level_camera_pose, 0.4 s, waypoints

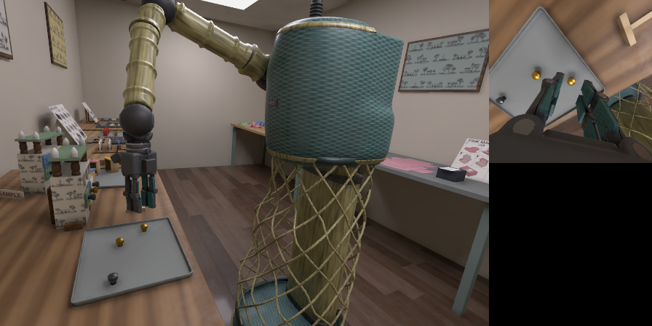R -274 304 668, 4 100 -7, 50 4 86, 34. Base. Camera 394, 2 25 97, 100 -6 0
R432576417504600493550504586034 B500500500

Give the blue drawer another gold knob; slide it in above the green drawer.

R434591416499600501543500590034
